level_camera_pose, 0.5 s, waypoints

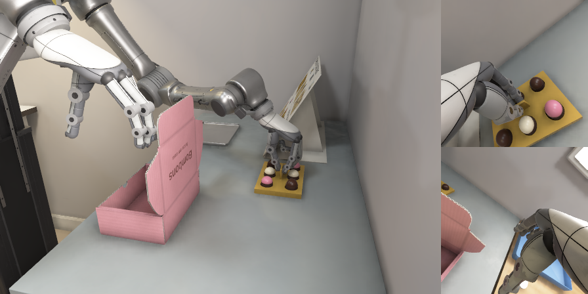R -166 163 470, 0 100 0, 97 0 -26, 104, tips 9 -10 133, 25 112 135, 7 113 135, -11 113 131. L 158 388 809, -2 100 1, -96 -2 27, 1, tips 17 -41 134, 26 -58 135, 6 -58 135, -11 -44 70. Base. Camera 431, -1 38 93, 100 2 0
R458541367500600500597500474104t500500500i500500500m500500500r500500500 L539597452498600501404498527001t500500500i500500500m500500500r500500500 B500500500

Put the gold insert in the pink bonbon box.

R459541367 L533579458498600501404498527000t502480492i497511496m500510495r500500494
